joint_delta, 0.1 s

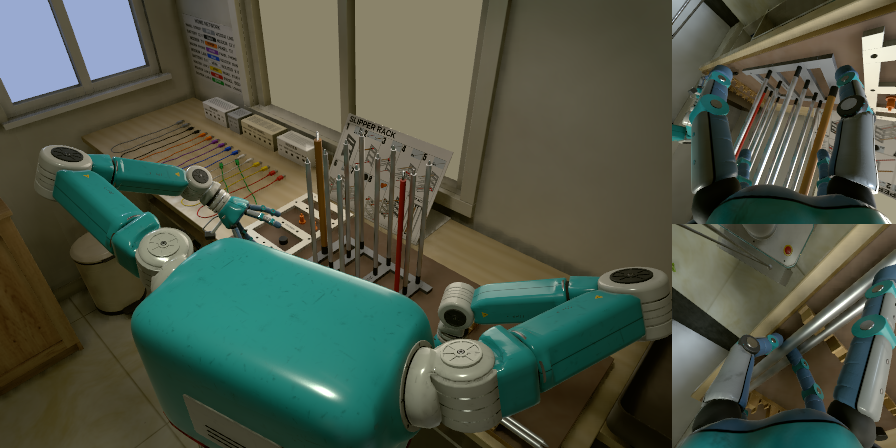R joints 83 59 -101 137 -105 64 -68, 272 -203 53, -7 2 -100, 96 -28 -7, 10, tips 0 -11 124, 97 0 108, 0 12 124, -95 0 109. L joints 96 104 -116 121 -28 37 80, 377 321 191, 23 -72 -66, 9 69 -72, 126, tips 0 73 123, 73 0 123, 0 -73 123, -73 0 123. Torso joints 443. Base. Camera -363 -321 946, 69 40 -61, 48 -88 -3

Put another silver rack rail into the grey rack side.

R498502500501497497499490t500516490i497500502m500476484r502500501 L500500500500500500501500t500500500i499500500m500500500r501500500 B500500500
